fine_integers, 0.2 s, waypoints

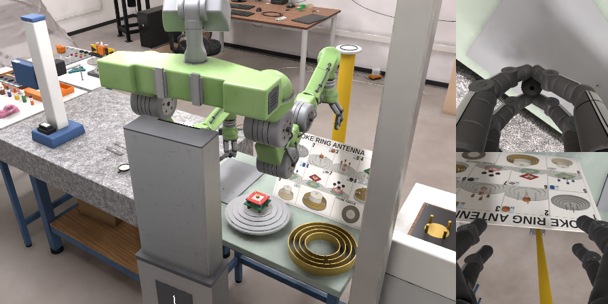R 590 -214 345, 0 0 -100, 0 100 0, 100, tips 18 -58 146, 18 58 147, -18 58 147, -18 -58 147. L 576 192 102, 1 1 -100, -82 -57 -1, 0, tips 18 5 147, 18 -6 147, -18 -6 146, -18 6 146. Base. Camera -971 -641 1139, 76 41 -50, 47 -88 -2
58954,-21353,34499,-5,-31388,25,9996,1842,-5808,14644,1842,5788,14691,-1842,5788,14691,-1842,-5786,14693,57642,19182,10208,-27711,14590,-122,0,1824,524,14664,1842,-617,14714,-1842,-556,14631,-1842,615,14636,0,0,0

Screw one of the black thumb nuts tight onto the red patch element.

59053,-21356,34431,-4,-31409,16,10041,1842,-5830,14709,1842,5825,14685,-1842,5825,14685,-1842,-5754,14686,54355,15123,12244,-27891,14354,50,0,1817,-267,14316,1842,612,14174,-1842,533,14133,-1842,-405,14206,35,11,6
